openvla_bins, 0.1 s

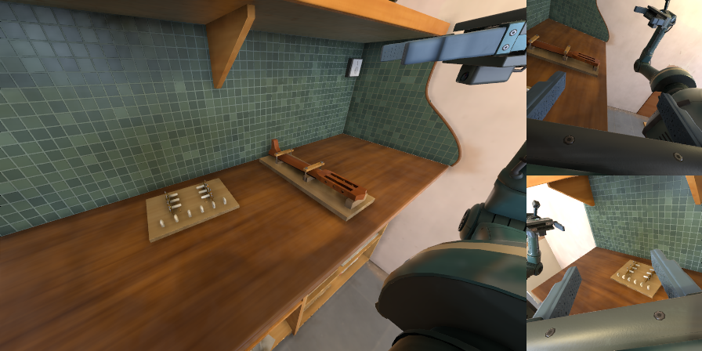R 181 -161 229, -96 -4 29, 26 -55 79, 84. L -287 -25 131, 88 -13 46, 47 30 -83, 110. Base. Head -26 32. Camera 429, 0 -85 -53

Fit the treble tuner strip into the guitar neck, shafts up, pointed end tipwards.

116 132 141 123 131 128 138 128 128 128 128 128 128 255 128 128 128 128 128
